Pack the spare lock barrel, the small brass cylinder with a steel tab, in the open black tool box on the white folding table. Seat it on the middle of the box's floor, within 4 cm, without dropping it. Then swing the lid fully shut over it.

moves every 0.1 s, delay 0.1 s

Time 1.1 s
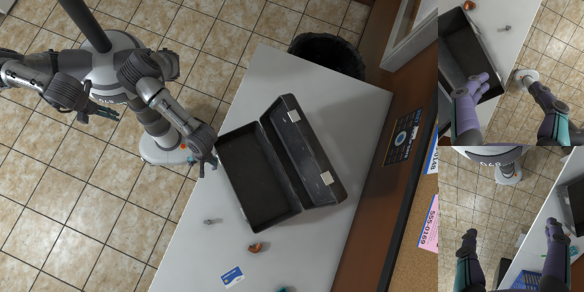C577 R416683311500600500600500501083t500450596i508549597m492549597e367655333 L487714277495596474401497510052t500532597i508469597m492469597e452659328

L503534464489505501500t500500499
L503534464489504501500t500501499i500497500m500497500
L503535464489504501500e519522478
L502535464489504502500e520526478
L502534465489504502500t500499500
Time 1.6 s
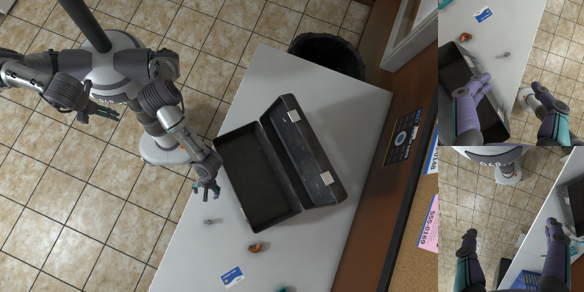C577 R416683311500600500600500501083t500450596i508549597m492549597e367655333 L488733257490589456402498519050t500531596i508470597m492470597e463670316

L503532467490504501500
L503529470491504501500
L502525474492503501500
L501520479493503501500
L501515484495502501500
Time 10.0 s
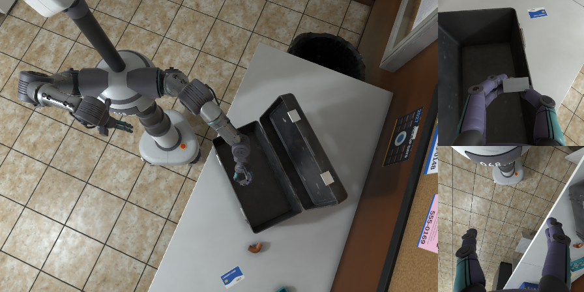C577 R416715311500600500600500501083t500450596i508549597m492549597e367686333 L525761277514579440403500476010t500511596i508490596m492489597e483696331

L522542516500493500500
L515547508500495500500
L510547503500497499500
L507542501500498499500
L505536501500498500500
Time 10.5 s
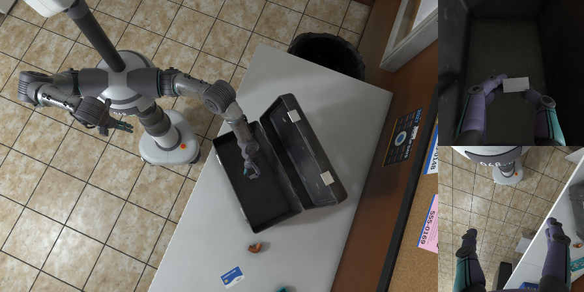C577 R416715311500600500600500501083t500450596i508549597m492549597e367686333 L534785281520579441405500468010t500511596i508490596m492489597e501711337

L503528501
L501521500t500490496m500510496
L500515500
L500510500
hold
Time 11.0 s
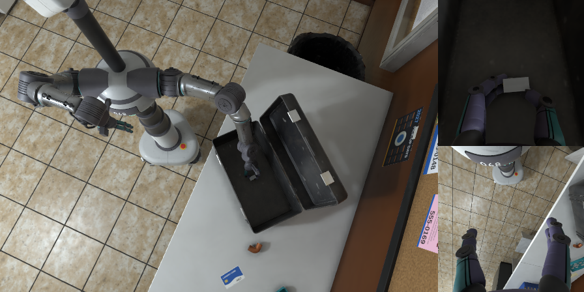C577 R416715311500600500600500501083t500450596i508549597m492549597e367686333 L535797282520579442406500467010t500511596i508490596m492490597e508722340

hold
Lt500492497i500506498m500507497
Lt500497499i500502499m500502499
Lt500501500i500499500m500499500
hold
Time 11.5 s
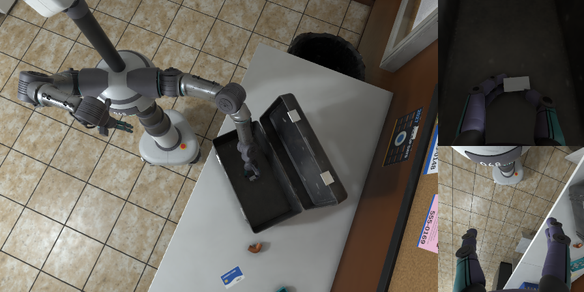C577 R416715311500600500600500501083t500450596i508549597m492549597e367686333 L535797282520579442406500467012t500512596i508489597m492489597e508722340

L500500500t500501500i500499500m500499500
Lt500501500i500499500m500499500
Lt500503500i500497500m500497500
Lt500506500i500493500m500493500
Lt500509500i500490500m500490500
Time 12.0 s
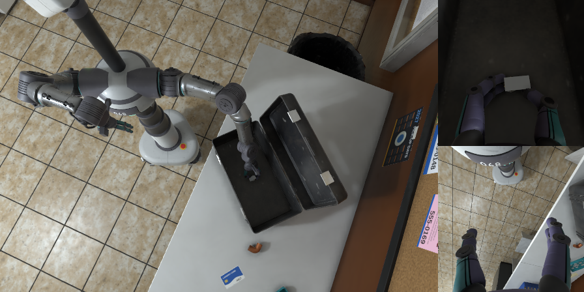C577 R416715311500600500600500501083t500450596i508549597m492549597e367686333 L535797282520579442406500467018t500515596i508486597m492486597e508722340

Lt500511500i500488500m500489500
Lt500512500i500488500m500488500
hold
Lt500505500m500495500
hold
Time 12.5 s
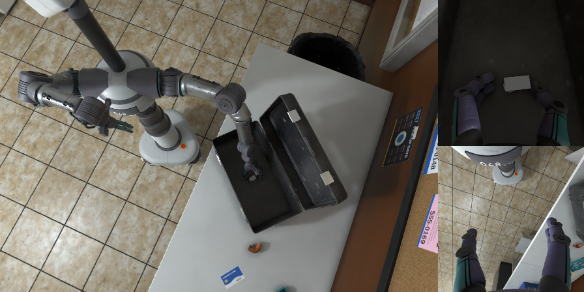C577 R416715311500600500600500501083t500450596i508549597m492549597e367686333 L535797282520579442406500467047t500530596i508472597m492471597e508722340

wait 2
L500499500
L500498500
L499498500
L499498500
hold
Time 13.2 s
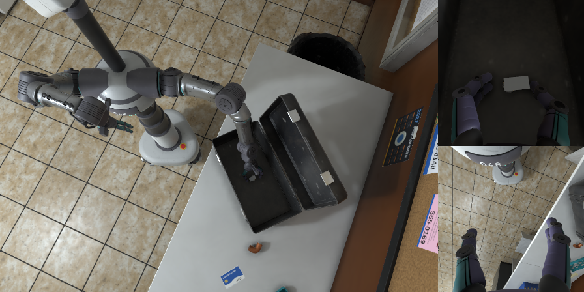C577 R416715311500600500600500501083t500450596i508549597m492549597e367686333 L534796281520579442406500467047t500530596i508471597m492471597e508722340

hold
hold
R499499500 L500498501
R499494500e499495500 L500494501e500495501
R500488501e500488500 L500488500e500489500
R500483501e500482500 L500483500e500483500
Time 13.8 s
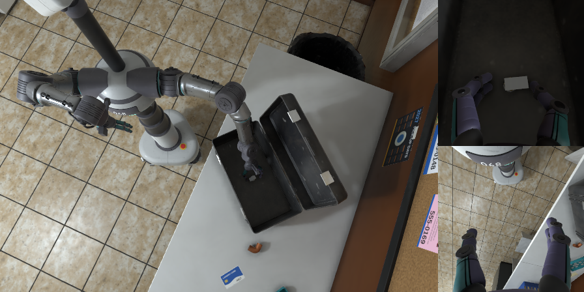C577 R416712311500600500600500501083t500450596i508549597m492549597e367684333 L535793282520579442406500467047t500530596i508471597m492471597e508719340

R500478500e501480500 L500478500e499478499
R500473500e502479501 L500473500e497473498
R500475500e501479501 L500475500e498475499
R500479500e500479500 L500479500e500479500
R500479500e500479500 L500479500e500479500
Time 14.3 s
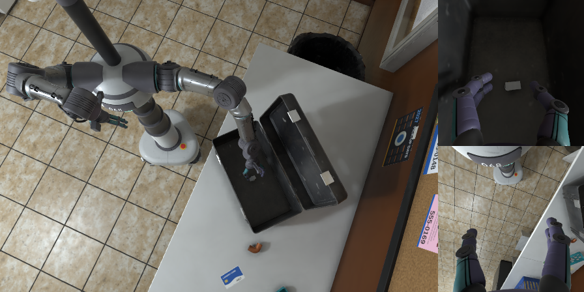C577 R416699311500600500600500501083t500450596i508549597m492549597e368672334 L535781281520579442406500467047t500530596i508471597m492471597e507706339

R500478500e500479500 L500478501e499478500
R499479501e500479500 L499478501e500478500
R499481501e499480500 L499480500e501481501
R500480500e500480500 L500481500e500481500
R500480500e500480500 L500480500e500481500
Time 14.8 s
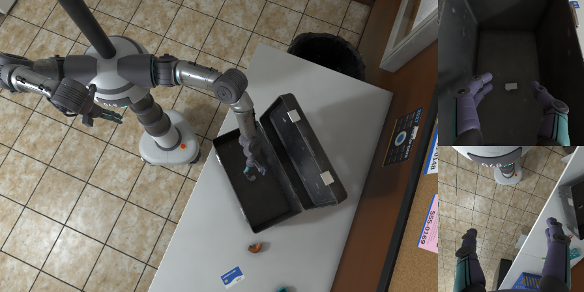C577 R416688311500600500600500501083t500450596i508549597m492549597e368661334 L534769282520579442406500467047t500530596i508471597m492471597e507695340

R500481500e500480500 L500480500e500481500
R500480500e500480500 L500480500e500481500
R500479500e500480500 L500479500e500480500
R500480500e500480500 L500480500e500480500
R500481501e499480500 L500481500e501481500
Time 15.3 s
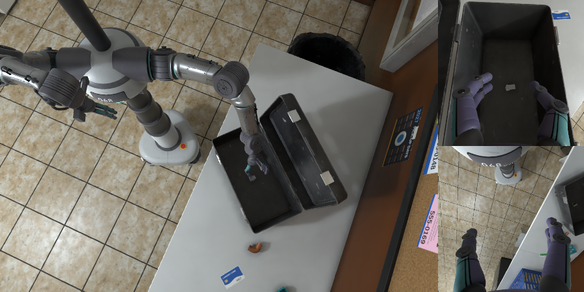C577 R416677311500600500600500501083t500450596i508549597m492549597e368650334 L535758282520579442406500467047t500530596i508471597m492471597e507684340

R500484501e498480499 L500484500e503485502
R499489500e497484499 L500490501e503490502
L500496501
R500499500
hold
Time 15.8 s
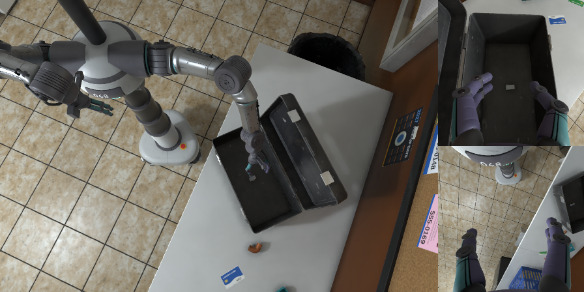C577 R416672311500600500600500501083t500450596i508549597m492549597e367644333 L535754282520579442406500467047t500530596i508471597m492471597e508679340

hold
hold
R490499500 L498493503502499501500t500503500i500496500m500496500
R480499500 L498487506505499502500t500507500i500493500m500493500e479476478
R471500500 L498481512507499503500t500510500i500490500m500490500
R465500500 L499476517508499504500
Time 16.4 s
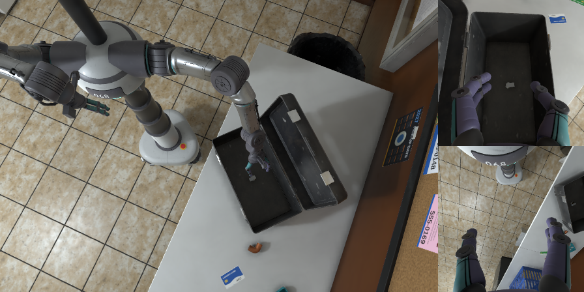C577 R410672311500600500600500501083t500450596i508549597m492549597e360643334 L534750284519582446406500466056t500534596i508467597m492467597e501671333

R462500500 L501472525509498504500
R460499501 L503469531509498504500
R459499501 L504467535508499504500
R459499500 L505466536509499504500
R460500499 L505466536509499504500
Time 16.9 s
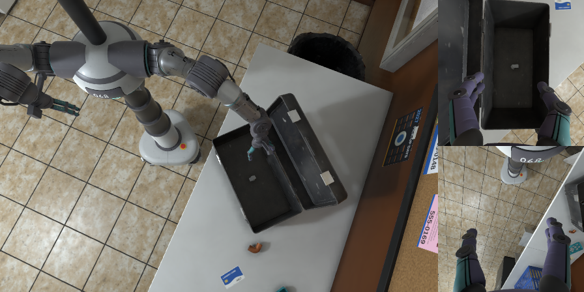C577 R389672311500600500600500501083t500450596i508549597m492549597e341646338 L535734299514590460407498463068t500540596i508461597m492461597e488658330

R462500500e471513505 L505466536509498504500
R466500500 L505466536510498504500
R470500500 L506466536510499504500
R477499500 L511469537509499504500
R484499500 L517475537509499504500
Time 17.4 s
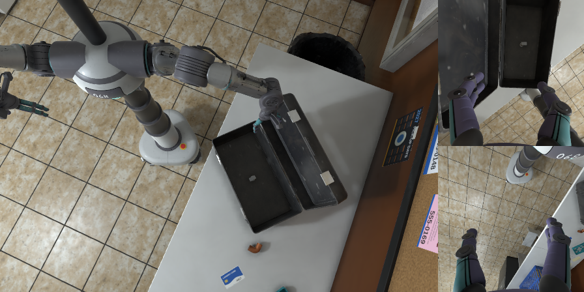C577 R370672310500600500600500501083t500450596i508549597m492549597e329652341 L538716319508597477408498460068t500540596i508461597m492461597e484653334

R492499500 L526485533508499504500
L532495527506499503500
L531502521505499502500
L528505515503500502500
L521505510502500501500
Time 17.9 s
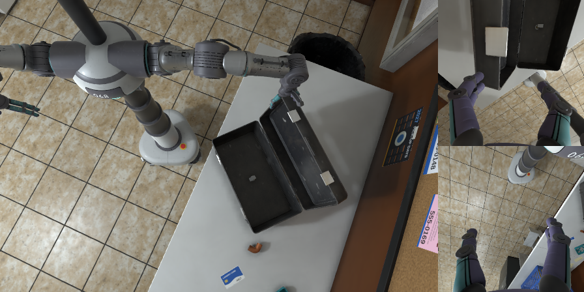C577 R367672310500600500600500501083t500450596i508549597m492549597e328653342 L553711335502599489409497458068t500540596i508461597m492461597e498661341

L515504507
L509503504501500500500
L504501501
L501500500
hold
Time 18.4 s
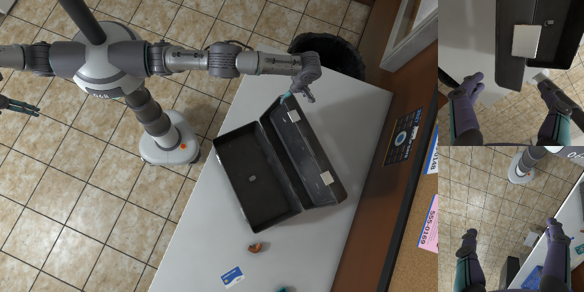C577 R367672310500600500600500501083t500450596i508549597m492549597e328653342 L558713337501600491409497458068t500540596i508461597m492461597e503666343

hold
L500508499
L500516499
L499523499
L498526498
L499523498
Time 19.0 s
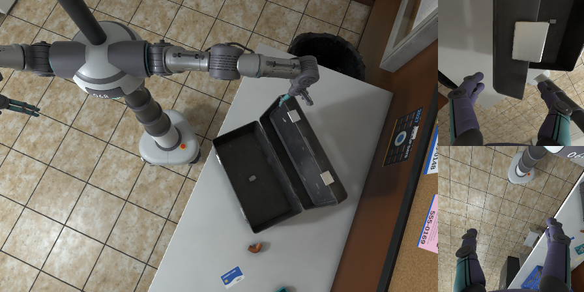C577 R367672310500600500600500501083t500450596i508549597m492549597e328653342 L558721337501600491409497458068t500540596i508461597m492461597e503668342

L498518498500500499500e500505493
L494509497500500497500
L488499494501500494500
L482494492502500491500
L477492490502500489500
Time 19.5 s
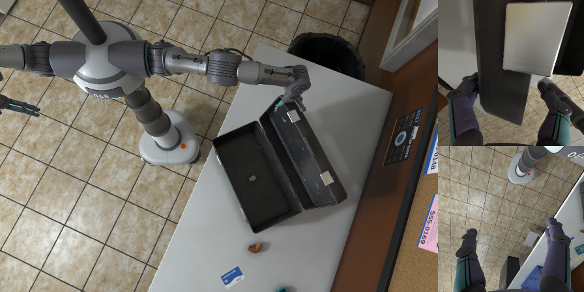C577 R367672310500600500600500501083t500450596i508549597m492549597e328652342 L555726335507599492409503458070t500540596i508459596m492459597e498664336

L473492488502501488500
L469493486502501486500i500503501
L466496485503501485500m500502501
L464499485503501484500m500503501
L463503485503501484500i500503500
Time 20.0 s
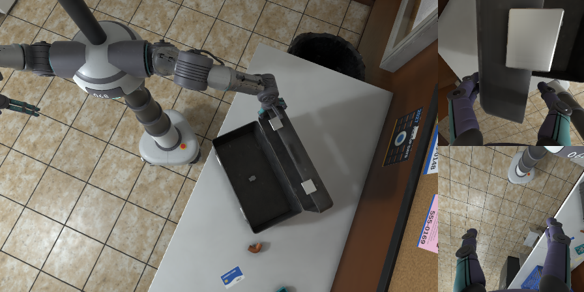C577 R367672310500600500600500501083t500450596i508549597m492549597e328652342 L539723328533594496413529460069t500540596i508460597m492460597e476652328

L464506485503501484500m500502500
L464510485503502484500
L465514485504502484500m500500499
L467518486504502484500i500499500m500499500
L469522487504502484500m500499500
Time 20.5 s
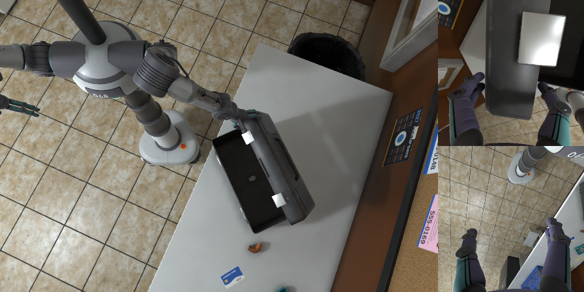C577 R367672310500600500600500501083t500450596i508549597m492549597e328652342 L520728319560580500425556466068t500541596i508462597m492462597e459651324

L472525488503503484500t500499500
L476527489503503485500
L480526491503503486500
L483524493503502488500t500498500
L487521495503502490500
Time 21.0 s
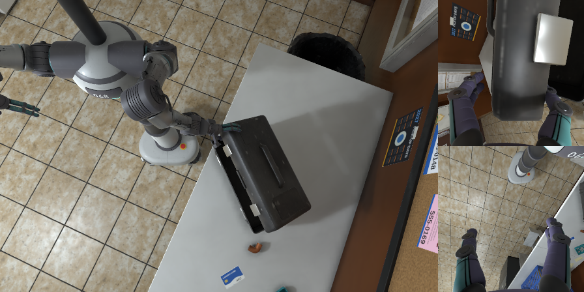C577 R367672310500600500600500501083t500450596i508549597m492549597e328652342 L507742313580560501442577473069t500541596i508461597m492461597e449667311

L491517497502502493500e494523489
L495510499501501496500t500498500e502511495
Lt500497500e502503498
hold
hold
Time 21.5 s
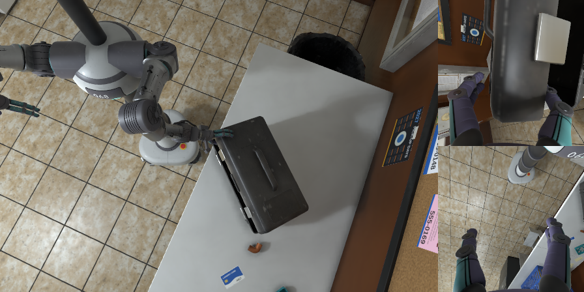C577 R367672310500600500600500501083t500450596i508549597m492549597e328652342 L504748312585552502450583476068t500540595i508461597m492461597e447674307

L499507500t500500501i500498500m500498500
L497513499500500501500t500504501i500494500m500495500
L497514499499500502500t500506502i500491500m500491500
L498513499499500503500t500507501i500492500m500492500
L499512500499500503500t500506499i500495500
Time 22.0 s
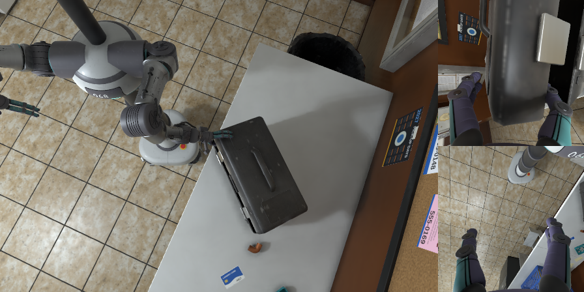C577 R367672310500600500600500501083t500450596i508549597m492549597e327652342 L502753311584554501448582476082t500547596i508454597m492454597e448678306

L499511500498500503500
L500509500498500503500t500499500
L499506500499501503500t500497502
L496503498t500496502
L493500497499500501500t500495503
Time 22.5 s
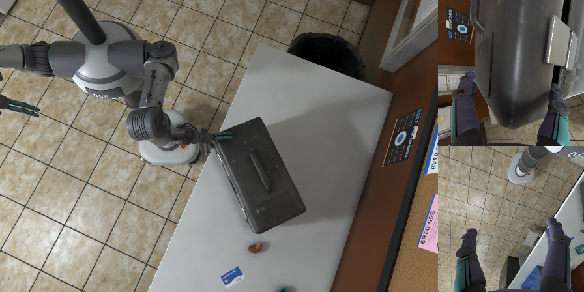C577 R367672310500600500600500501083t500450596i508549597m492549597e328652342 L502758311581558500444579474083t500554594i508451597m492451597e450681305

L490498496t500494503
L489497496500500501500
L490498495500500502500
L491500496499500502500t500501499e501495502
L494508497499500502500e509503498
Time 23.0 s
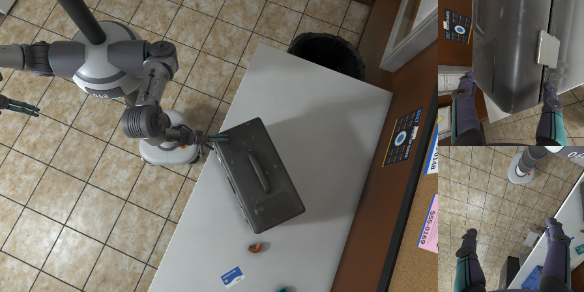C577 R367672310500600500600500501083t500450596i508549597m492549597e328653342 L496758309580560499442577474083t500548597i508451597m492451597e448678306

L497516499e509512495
L499519500
L500518500
L500515500
L500514501m500507503
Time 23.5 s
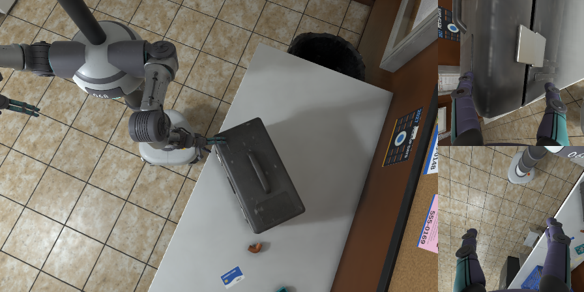C577 R367672310500600500600500501083t500450596i508549597m492549597e327652342 L495766308580560499442577473083t500550596i508446595m492443593e450686303

L501511501i500508504m500512506
Li500513506m500517509
Li500516507m500521510
L502504501i500518508m500524511
Li500520508m500526511
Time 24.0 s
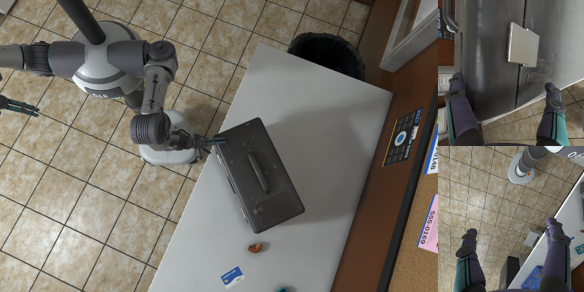C577 R367672310500600500600500501083t500450596i508549597m492549597e328652342 L495768308580559499442578474083t500550596i508442592m492439590e450688303

Li500521508m500528510
Li500522508m500530510
Li500524508m500532510
L502503501i500525508m500533510
L503499502i500526508m500535510
L504495502i500527508m500537509
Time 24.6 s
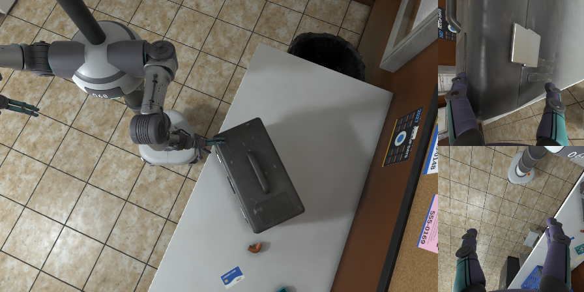C577 R367672310500600500600500501083t500450596i508549597m492549597e328652342 L495767308581559499443578474083t500550596i508445594m492443593e450687303

L505489502i500525507m500536508
L505484502m500533506
L503479501i500515503
L500474499499500502500i500506501m500518502
L493470499i500487497m500503500
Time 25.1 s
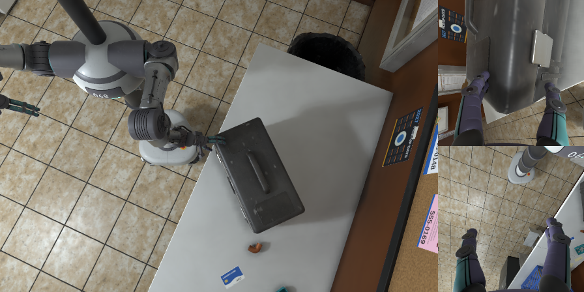C577 R367672310500600500600500501083t500450596i508549597m492549597e328652342 L497759309580560499442577473066t500550596i508470602m492475602e450677306

L488470501i500482496m500480497
R500500501 L486474501i500483496m500475496
L485479501i500490497m500478495e494478514
L486484500e501482512
L489487500e502486510
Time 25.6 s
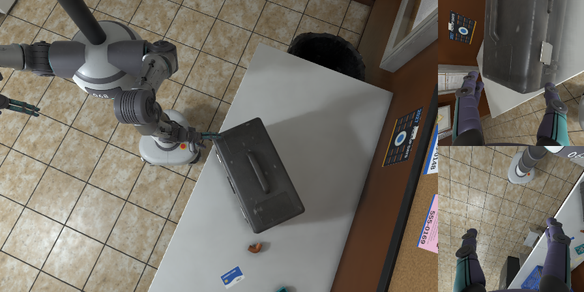C577 R367672310500600500600500501083t500450596i508549597m492549597e328653342 L490745309579561498441576473083t500550596i508452598m492455598e447663313

L494492500
hold
hold
hold
hold
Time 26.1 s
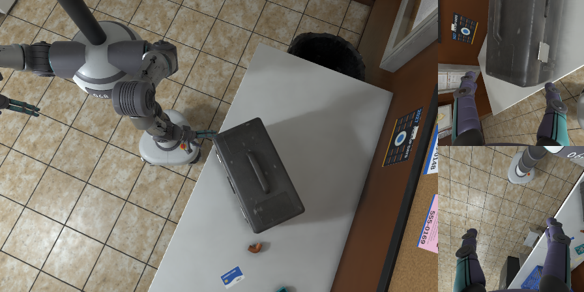C577 R367672310500600500600500501083t500450596i508549597m492549597e328653342 L487742309579561499441576473083t500550596i508451597m492451597e447661315

hold
hold
hold
hold
hold
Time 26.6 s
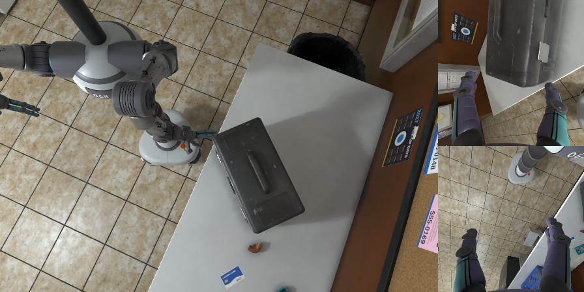C577 R367672310500600500600500501083t500450596i508549597m492549597e328653342 L487742309579561499441576473083t500550596i508451597m492451597e447661315

done
